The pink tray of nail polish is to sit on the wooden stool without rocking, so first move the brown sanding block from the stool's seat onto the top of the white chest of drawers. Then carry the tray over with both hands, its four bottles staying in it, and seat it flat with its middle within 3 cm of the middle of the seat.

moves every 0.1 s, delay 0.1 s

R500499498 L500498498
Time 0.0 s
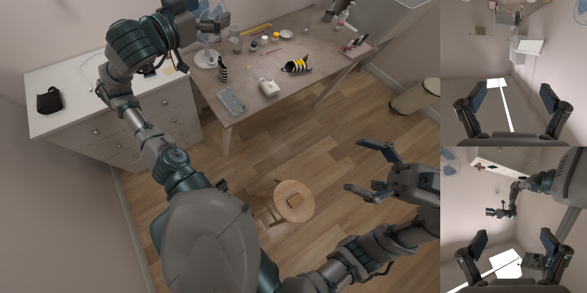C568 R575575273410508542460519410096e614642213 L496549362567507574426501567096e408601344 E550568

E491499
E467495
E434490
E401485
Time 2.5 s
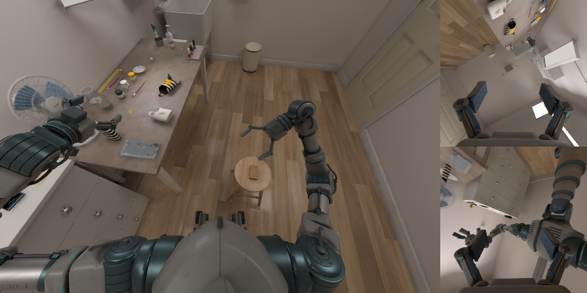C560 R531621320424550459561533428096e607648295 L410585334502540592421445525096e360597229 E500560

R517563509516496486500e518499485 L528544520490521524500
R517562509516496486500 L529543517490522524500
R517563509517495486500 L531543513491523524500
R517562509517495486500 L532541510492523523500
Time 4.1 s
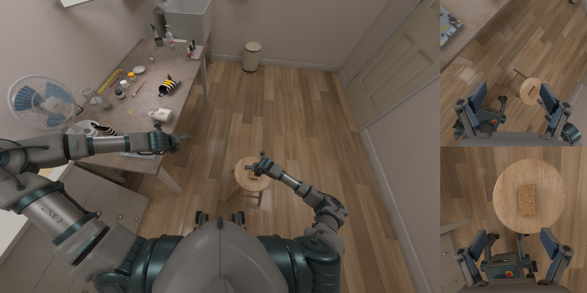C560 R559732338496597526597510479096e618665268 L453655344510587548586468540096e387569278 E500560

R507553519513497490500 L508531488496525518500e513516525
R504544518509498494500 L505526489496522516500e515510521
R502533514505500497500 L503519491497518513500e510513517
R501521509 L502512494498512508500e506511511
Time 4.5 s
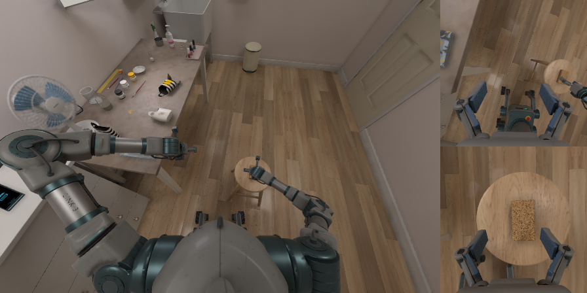C560 R562754346506591541599500485096e609674267 L457667340502592539599494508096e392576289 E500560

R500509505 L500505496499506504500e504505506
hold
hold
hold
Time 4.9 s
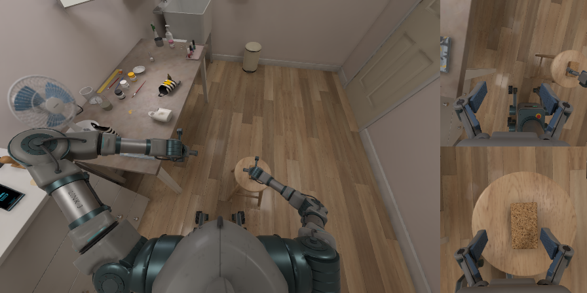C560 R562758348507591542599500484096e605676268 L457670339500593538600500500096e394578291 E500560

hold
hold
hold
R499497499 L500498498
hold
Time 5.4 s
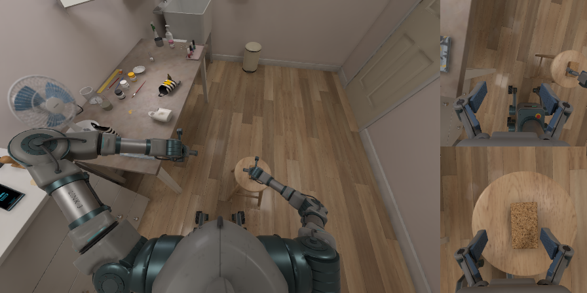C560 R562758348507591542599500484096e605676268 L457670339500593538600500500096e394578291 E500560

L499498499
R500498500
L500498499
R504501499
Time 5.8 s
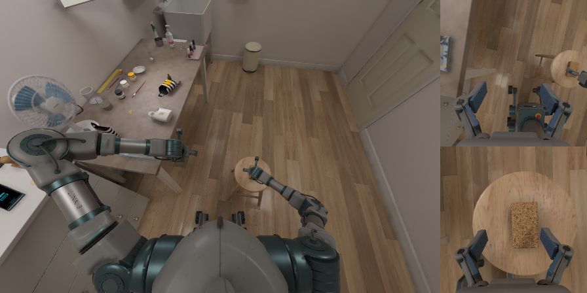C560 R562758348507591542599500484096e605676268 L457670339500593538600500500096e394578291 E500560

R510507498
R514515498
R515522501501501500500
R512523504
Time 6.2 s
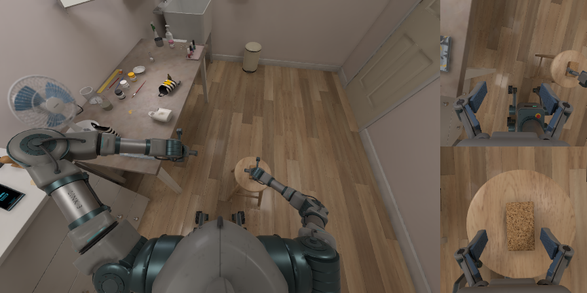C560 R566761348507591541599500484096e606676267 L457670339500593538600500500096e394578291 E500560

R507518505
R503510504
hold
R500499500
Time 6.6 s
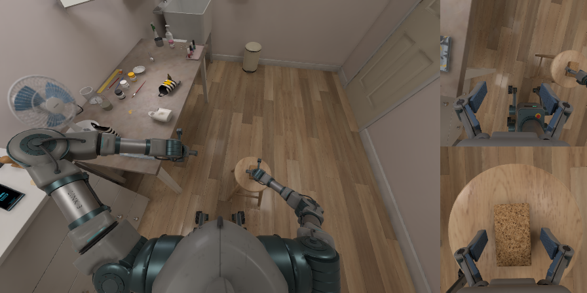C560 R569770350507590542599500483096e602678268 L457670338500593538600500500096e394578291 E500560

hold
hold
R500498499500500500460
R500498499500500500460
R500498499500500500460
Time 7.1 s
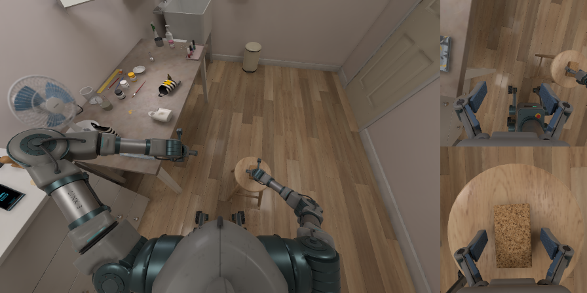C560 R569770350507590542599500483096e602678269 L457670338500593538600500500096e394578291 E500560

R500499499500500500466
hold
hold
hold
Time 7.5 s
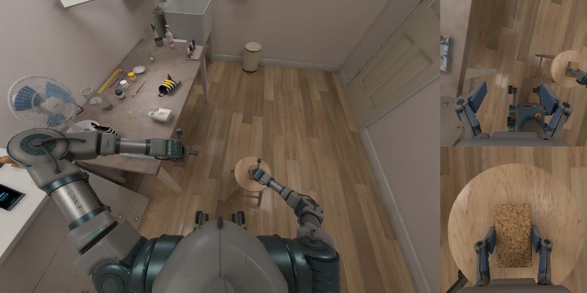C560 R569770350507590542599500483061e602678269 L457670339500593538600500500096e394578291 E500560

hold
R500490499
R500480500
R500468501
R500460500
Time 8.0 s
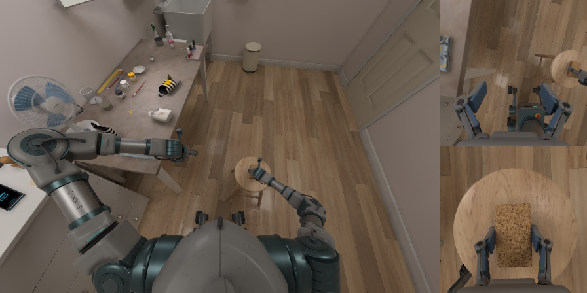C560 R569764350507590542599500483061e604677268 L457670338500593538600500500096e394578291 E500560

R498452499500499500500
R496446500500498500500
R493443500500498500500
R490442500500497500500e512485505
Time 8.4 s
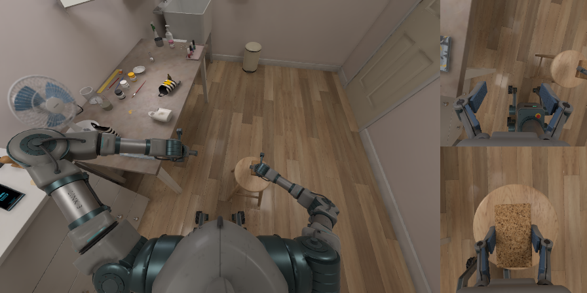C560 R568744350507590543599500484061e613670268 L457670338500593538600500500096e394578291 E500560

R487443500500497500500
R485444500499497500500
R482446500499498500500
R479447501500498500500
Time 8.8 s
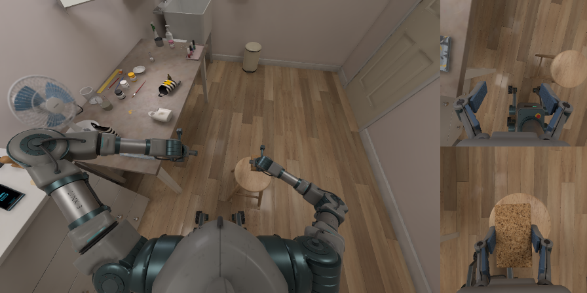C560 R562721350505590542599500488061e618663271 L457670338500593538600500500096e393578291 E500560

R478447501500497500500
R477447500500497500500
R476447500500497500500
R476447500e484492525
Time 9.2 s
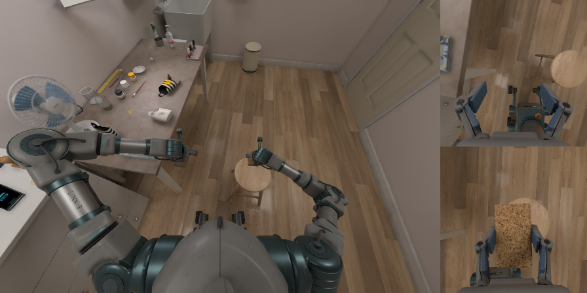C560 R553699350503590543600500492061e616658278 L457670338500593538600500500096e393578291 E500560

R476447500500498500500e482491526
R476448500500497500500e480488527
R476447501500497500500e482477530
R476448500500497500500e487464531
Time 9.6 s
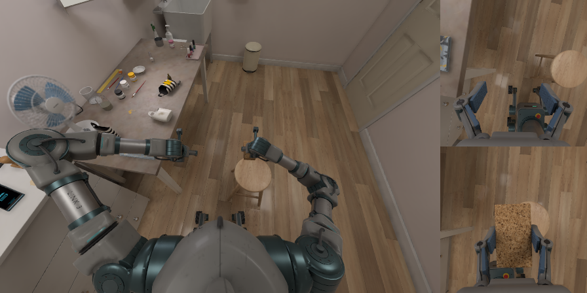C560 R543677350502590543600500495061e610653288 L457670338500593538600500500096e394578291 E500560

R477448500500497500500e489453531
R477449500499497500500e489447528
R477449499499497500500e488444524
R477449499e488442519
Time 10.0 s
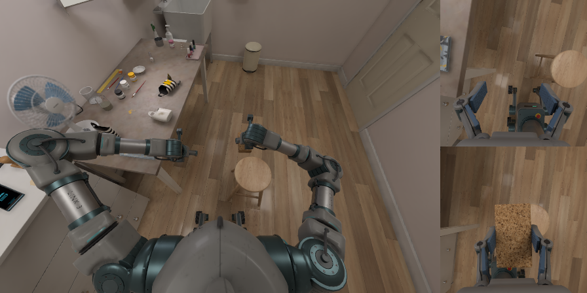C560 R533655350501591543600500499061e605635301 L457670338500593538600500500096e394578291 E500560

R479451499500499500500e485448515
R480455500500499500500e483453511
R485466500e488466506
R490475499e491475503
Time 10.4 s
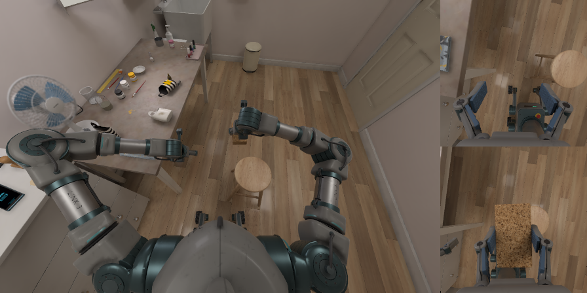C560 R524635351500590543600500500061e599612308 L457670338500593538600500500096e394578291 E500560

R496487499
hold
hold
R501499499
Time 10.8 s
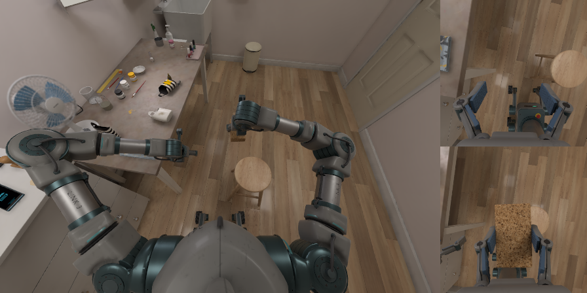C560 R522631351500590543600500501061e597605308 L457670338500593538600500500096e394578291 E500560

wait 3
R501499498
hold
hold
R501498499
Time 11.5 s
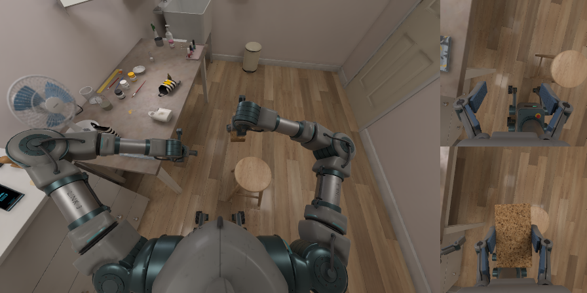C560 R522631350500590543600500501061e597605308 L457670338500593538600500500096e394578291 E500560

hold
B499500502
B498500510
B495500520
B493501531
L499498498500500500500 B490501541
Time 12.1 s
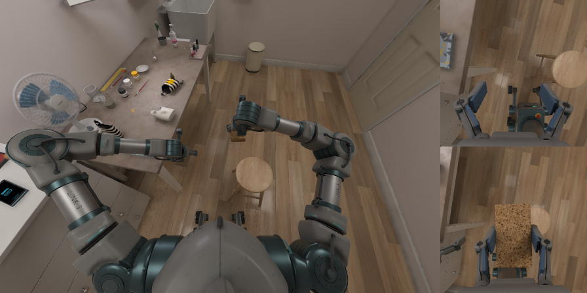C560 R522631350499591543600500501061e596605308 L457670338500593538600500500096e393578290 E500560

B488501550
L499499499 B486501559
R500498498 B485501566
B483500571
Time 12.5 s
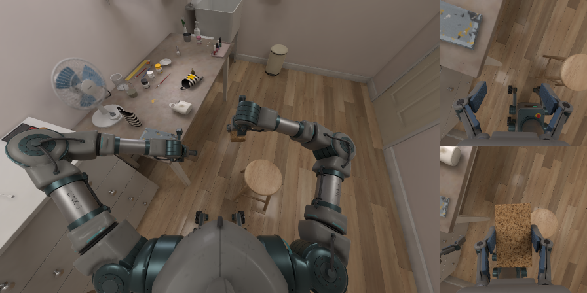C560 R522631350500591543600500501061e596605308 L457670338500593538600500500096e393578290 E500560

B482500576
B481501579
B481501580
B481501580
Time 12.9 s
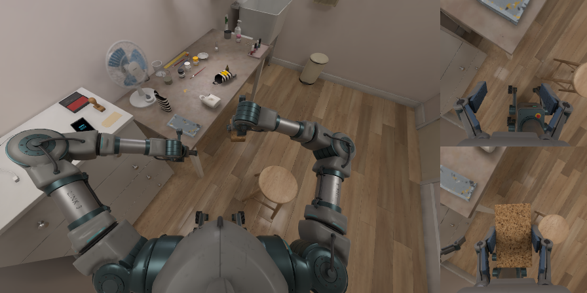C560 R522631350500591542600500501061e594605310 L457670338500593538600500500096e392578286 E500560

B482500579
B482500576
B483501572
B484501566
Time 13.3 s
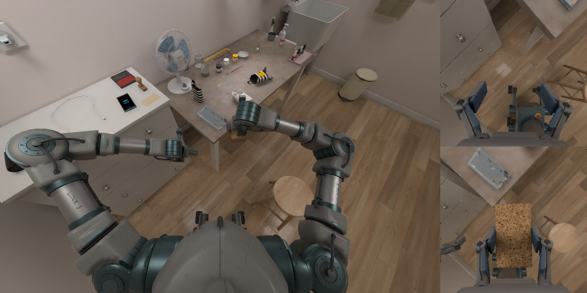C560 R523631350500591542600500501061e597605308 L457670338500593538600500500096e394578291 E500560

B486501559
B488501552
B491501541
B493500532
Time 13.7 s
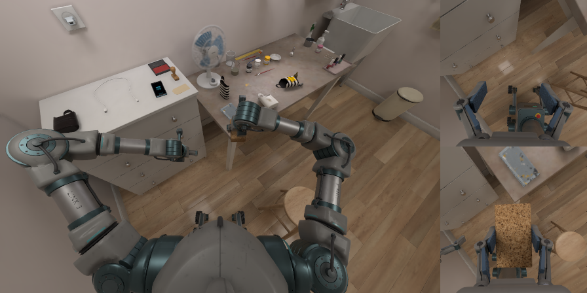C560 R523631350500590543600500501061e597605309 L457670338500593538600500500096e394578291 E500560

B495500521
B497500510
B502500507
B511501516
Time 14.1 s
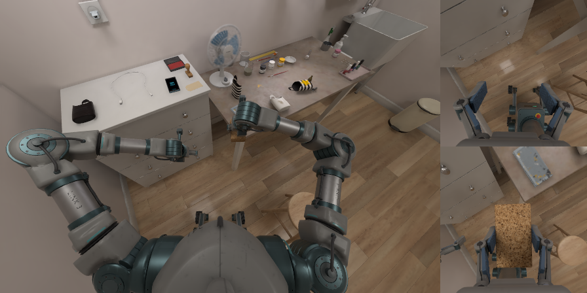C560 R523631350500590543600500501061e598605308 L457670338500593538600500500096e395578291 E500560

B521502530
B529502543
B537503555
B543504565
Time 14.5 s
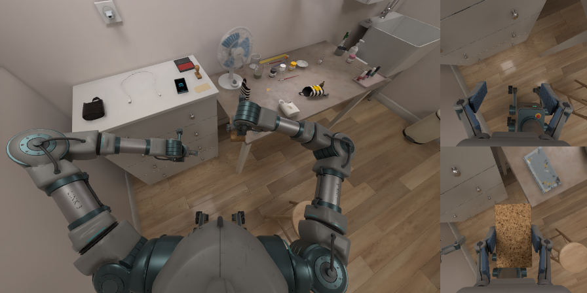C560 R522631351499590543600500501061e596605309 L457669339499593538600500501096e393578291 E500560

B547505571
B548506574
B548506573
B546505570
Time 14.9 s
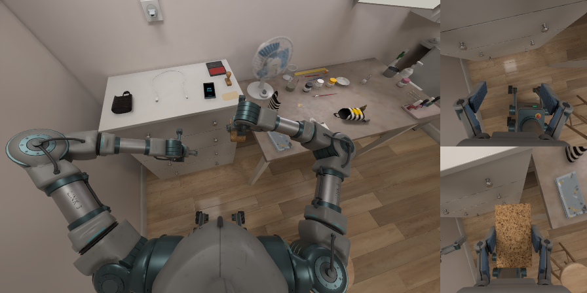C560 R522631350499591542600500501061e595605308 L456670338500593538600500500096e392578291 E500560

B543504565
B536503556
B528502544
B520501531
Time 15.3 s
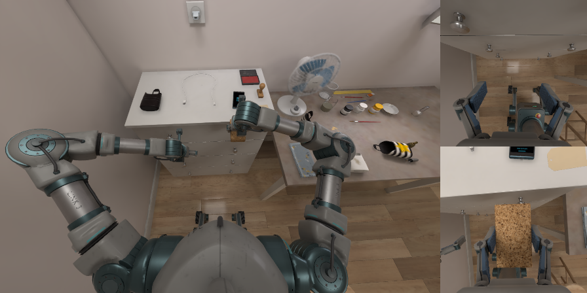C560 R523631350500591542600500501061e596605310 L457670338500593537600500500096e393578289 E500560

B510501516
hold
hold
hold
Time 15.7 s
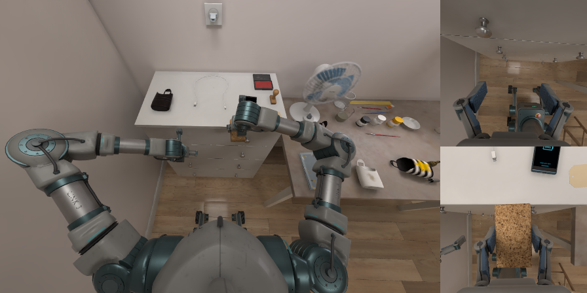C560 R523631350500591542600500501061e597605308 L457670338500593538600500500096e394578290 E500560

hold
hold
hold
hold
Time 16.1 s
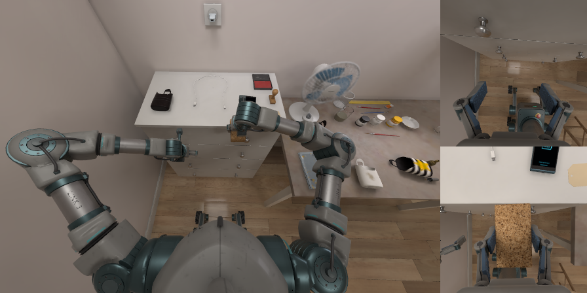C560 R522631350500590543600500501061e597605308 L457670338500593538600500500096e394578291 E500560

R495499505
R488500514
R480501523
R474502530
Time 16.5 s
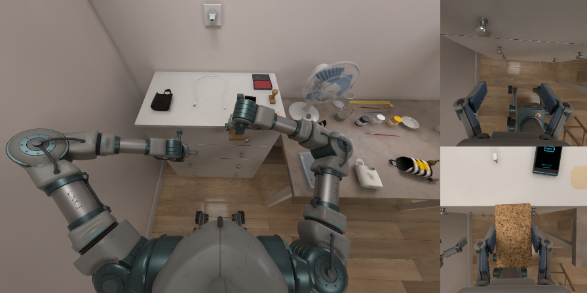C560 R520631353500591542600500501061e594605310 L457670338500593538600500500096e394578291 E500560

R469502535
R467502538
R466502539501500501500
R467503539
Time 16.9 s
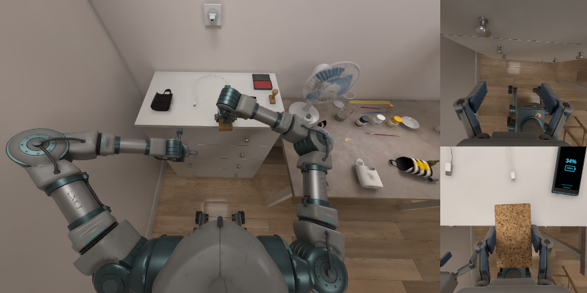C560 R508633368500591542600500500061e578604314 L457670338500593538600500500096e394578291 E500560

R467503539
R467504538
R470509534501501500500
R475515528
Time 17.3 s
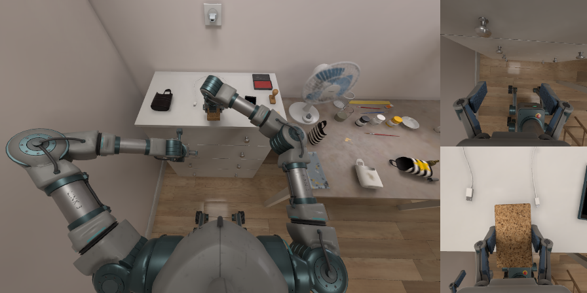C560 R494635385500591541600500500061e557603316 L457670338500593538600500501096e394578291 E500560

R485517518502500501500
R494517508
R500514502
R501511499
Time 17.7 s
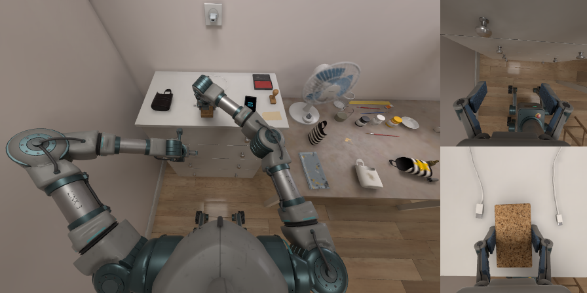C560 R487642394500591542600500499061e543605314 L458670338500593538600500500096e395578291 E500560

R502509498
hold
hold
hold
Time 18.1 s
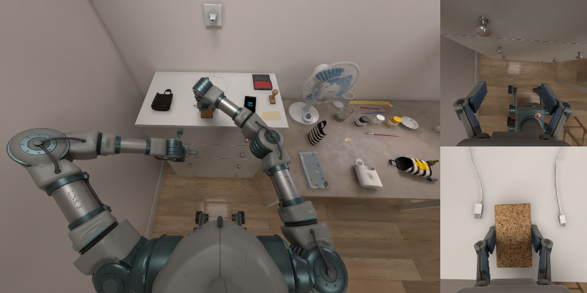C560 R487643395500590543600500500061e542606315 L457670339500593538600500500096e395578292 E500560

R501509499499500500523
hold
hold
R502503499499500500500
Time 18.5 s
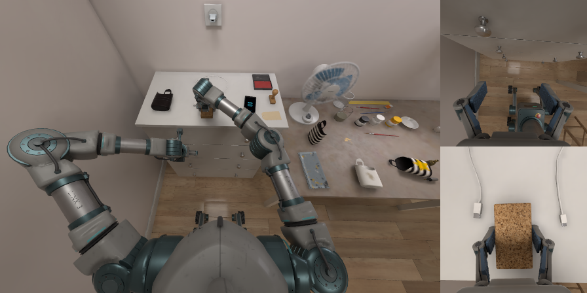C560 R486644395500590543600500500070e542607315 L457670339500593538600500500096e395578292 E500560

R502499498
hold
R502498497
R502491494
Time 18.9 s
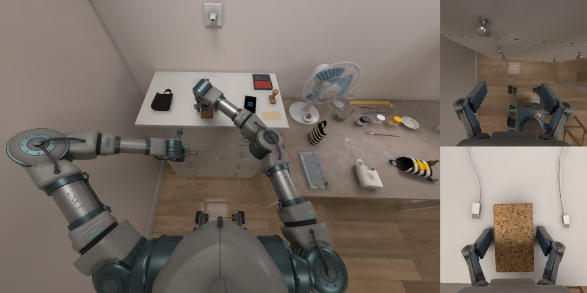C560 R486645395500591542600500500084e542607314 L457670338500593538600500500096e395578291 E500560

R502481490
R505470483
R510465477
R523471471
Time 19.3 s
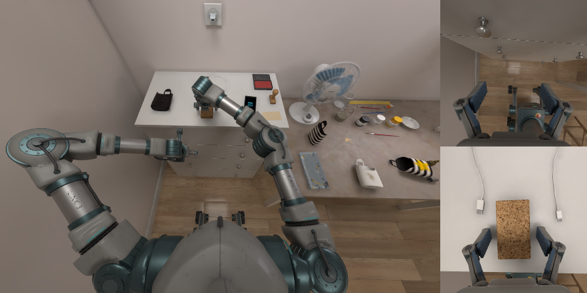C560 R487638391500591542600500500084e546604315 L458670338500593538600500500096e395578291 E500560

R535480467500500500500e549498503
R543489465e553506501
R546494465
R547497466
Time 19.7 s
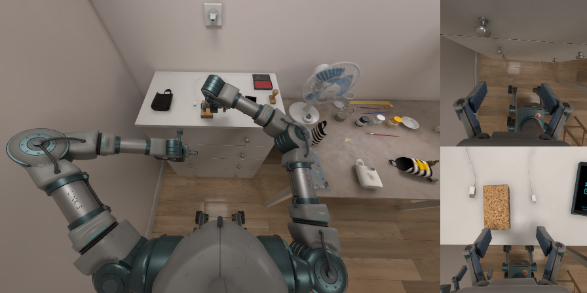C560 R499630378500590543600500500084e567602316 L457670338500593538600500500096e395578291 E500560

R546497466
R545497466498500499500
R545497466497500499500
R545498466
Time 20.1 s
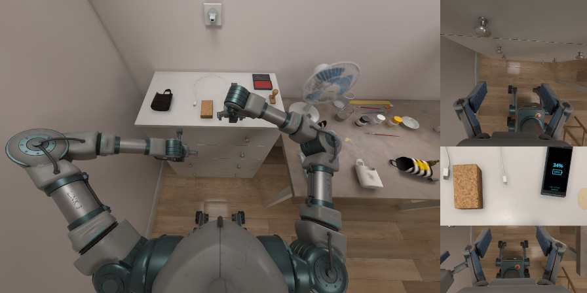C560 R518629364500590543600500500084e589604311 L457670338500593538600500500096e394578291 E500560

R545501466
R543509466498500500500
R540518468
R532531473498500499500
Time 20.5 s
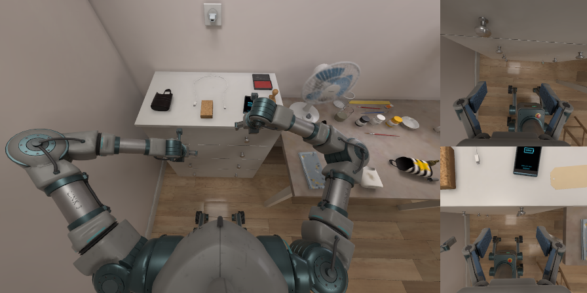C560 R536631350499591541600501500084e608606302 L457670338500593538600500500096e394578291 E500560

R522541479497500499500
R513549486
R506551490498500500500
R503549491
